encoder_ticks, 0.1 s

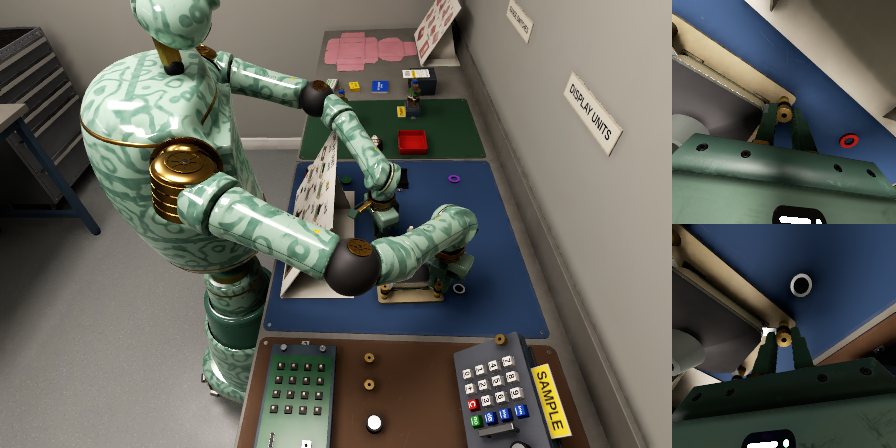R joints 77 40 -94 72 -123 86 146, 534 -294 59, 0 -1 -100, 67 -74 0, 20. L joints 79 -11 -104 59 108 -88 -71, 439 -103 59, 0 0 -100, -17 98 0, 20. Torso joints 418. Base. Camera 215 -793 848, 11 69 -71, 98 -20 -5
2926,2501,976,2864,648,3024,3714,20,2947,1919,869,2723,3277,1049,1245,20,418,0,0,2048

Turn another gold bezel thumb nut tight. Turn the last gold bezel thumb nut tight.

2914,2501,995,2861,639,3029,3831,28,2941,1921,877,2723,3273,1044,1109,35,418,0,0,2048
